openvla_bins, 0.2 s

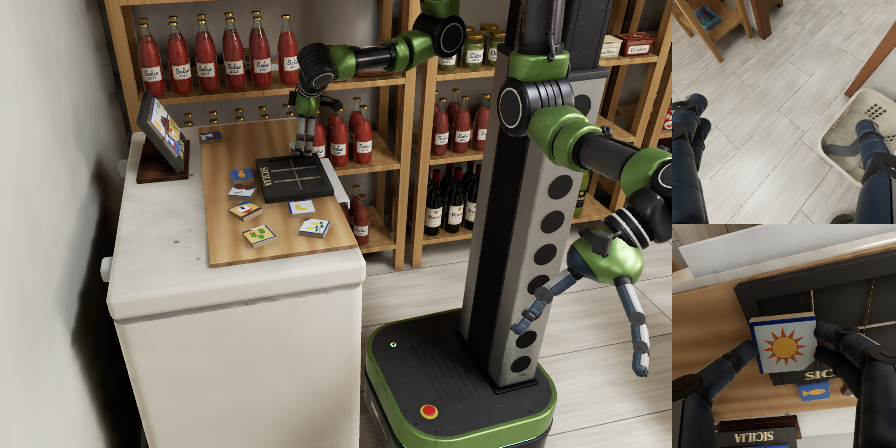R -87 -199 1459, -16 84 52, 11 54 -83, 48, tips 0 -32 145, 12 33 147, -12 33 147. L 306 150 739, -38 91 -18, -78 -21 59, 126, tips 0 75 145, 12 -74 147, -12 -74 147. Base. Camera 1536, -1 -85 -53

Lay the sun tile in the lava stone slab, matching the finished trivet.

129 133 130 140 132 102 69 128 128 128 128 128 128 128 128 128 128 128 128 128 128 128 255 128 128 128 128 128 128 128 128 128 128 128 128
